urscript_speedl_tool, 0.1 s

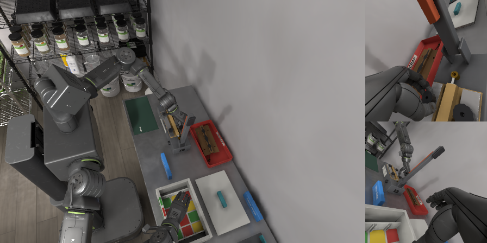R 42 937 267, 17 89 42, 34 -45 83, 81, tips 13 -11 103, 18 89 104, 3 89 105, -11 90 102, -24 88 86. L 60 1044 732, -2 100 1, -96 -2 29, 16, tips 13 -27 104, 20 -55 105, 6 -56 105, -8 -35 48, -18 -35 43. Base. Camera 1978, 5 80 59, 100 -7 0

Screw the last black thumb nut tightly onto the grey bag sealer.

speedl(in_tool([-0.002, -0.005, -0.001, 0.00, 0.00, 0.00]), a=5) # right
rq_move(0) # right
set_thumb([0.000, 0.000, 0.000]) # right
set_index([0.000, 0.000, 0.000]) # right
set_middle([0.000, 0.000, 0.000]) # right
set_ring([0.000, 0.000, 0.000]) # right
set_little([0.000, 0.000, 0.000]) # right
speedl(in_tool([0.000, -0.002, -0.005, 0.03, -0.02, 1.34]), a=5) # left
rq_move(250) # left
set_thumb([0.000, 0.000, 0.000]) # left
set_index([0.000, 0.000, 0.000]) # left
set_middle([0.000, 0.000, 0.000]) # left
set_ring([-0.004, -0.013, -0.013]) # left
set_little([0.000, 0.000, 0.000]) # left
set_base([0.000, 0.000, 0.00])
